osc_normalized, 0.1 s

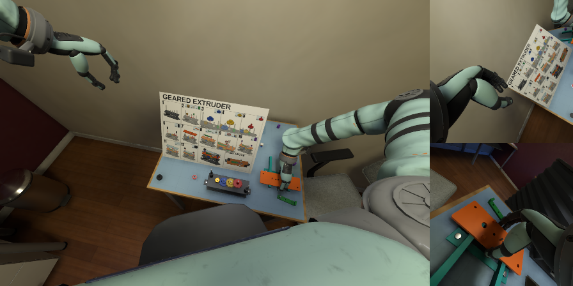R 246 -349 21, 0 0 -100, -91 42 0, 54, tips 13 4 105, 20 70 105, 5 70 105. L 464 159 437, 1 0 -100, -66 75 -1, 20, tips 13 -23 105, 20 -56 105, 5 -56 105. Base. Head -13 54. Camera 97 -16 679, 51 -13 -85, -22 -98 1

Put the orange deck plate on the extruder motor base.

[-0.001, 0.000, 0.016, 0.000, 0.000, 0.000, 0.06, 0.000, 0.000, 0.000, 0.000, 0.000, 0.000, 0.000, 0.000, 0.000, 0.000, 0.000, 0.000, 0.000, 0.000, 0.000, 0.48, 0.000, 0.000, 0.000, 0.000, 0.000, 0.000, 0.000, 0.000, 0.000, 0.000, 0.000, 0.000, 0.000, 0.000]
